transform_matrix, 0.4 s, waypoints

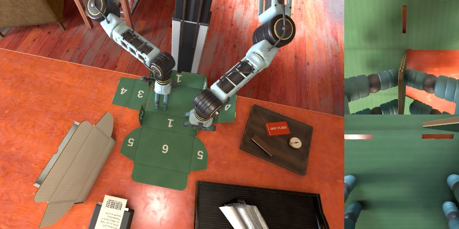R 443 -32 15, 0 0 -100, -100 -5 0, 104, tips 19 -60 131, 19 61 132, -19 60 132, -19 -59 131. L 554 136 37, -5 0 -100, -4 100 0, 0, tips 19 8 109, 19 -7 108, -19 -7 108, -19 16 108. Base. Camera 826 76 744, -38 -7 -92, -22 98 2
right matrix: 0.046 -0.999 -0.001 0.443 -0.999 -0.046 0.003 -0.032 -0.003 0.001 -1.000 0.015; gripper: 0.104; thumb: 0.019 -0.060 0.131; index: 0.019 0.061 0.132; middle: -0.019 0.060 0.132; ring: -0.019 -0.059 0.131
left matrix: -0.998 -0.043 -0.051 0.554 -0.043 0.999 0.001 0.136 0.051 0.004 -0.999 0.037; gripper: 0.000; thumb: 0.019 0.008 0.109; index: 0.019 -0.007 0.108; middle: -0.019 -0.007 0.108; ring: -0.019 0.016 0.108
base: 0.000 0.000 0.000

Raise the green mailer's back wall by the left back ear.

right matrix: 0.044 -0.999 -0.003 0.442 -0.999 -0.044 -0.002 -0.033 0.002 0.003 -1.000 0.002; gripper: 0.102; index: 0.019 0.059 0.132; ring: -0.019 -0.059 0.132
left matrix: -0.980 -0.112 0.166 0.530 -0.093 0.989 0.119 0.135 -0.177 0.101 -0.979 0.042; thumb: 0.019 0.002 0.105; index: 0.019 0.000 0.103; middle: -0.019 -0.001 0.103; ring: -0.019 0.009 0.104
